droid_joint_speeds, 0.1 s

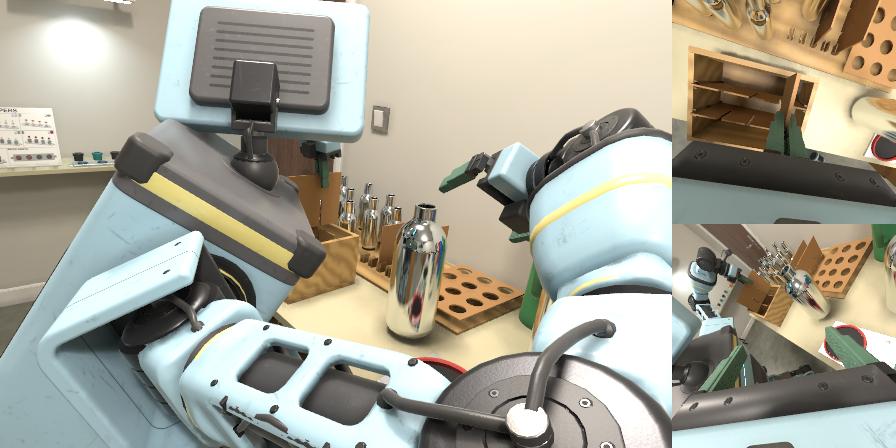R joints 149 58 -88 107 -27 62 -10, 437 -123 392, -6 88 -48, 84 -21 -50, 110. L joints 72 118 -15 124 115 -92 52, 324 470 280, 17 9 -98, 49 -87 1, 3. Torso joints 334. Base. Camera 127 -632 542, 20 93 -32, 98 -19 8

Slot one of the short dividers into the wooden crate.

[0.00, 0.00, 0.00, 0.00, 0.00, 0.00, 0.00, 0.00, 0.01, -0.03, -0.10, 0.02, -0.08, 0.06, 0.00, 1.00, 0.000, 0.000, 0.000, 0.00]
